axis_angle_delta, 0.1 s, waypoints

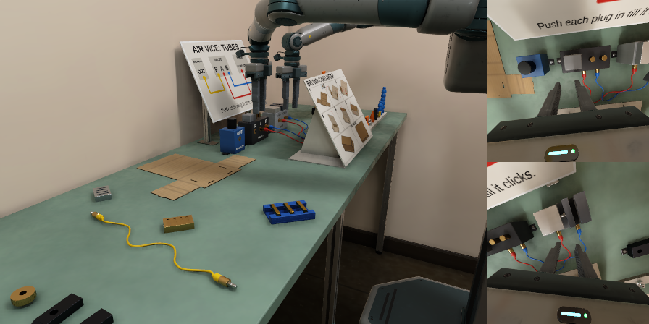R 694 -160 114, 1 0 -100, -46 -89 0, 36. L 714 83 140, 1 0 -100, 3 -100 0, 36. Base. Camera 97 1232 392, 48 -81 -33, -86 -51 -2

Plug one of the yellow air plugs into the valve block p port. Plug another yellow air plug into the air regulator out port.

right position: -1.7 3.3 2.1; rotation: 0.02 0.01 -1.00 21.9
left position: -0.2 5.0 2.5; rotation: 0.45 0.29 0.84 1.0
base: 0.0 -0.1 0.0
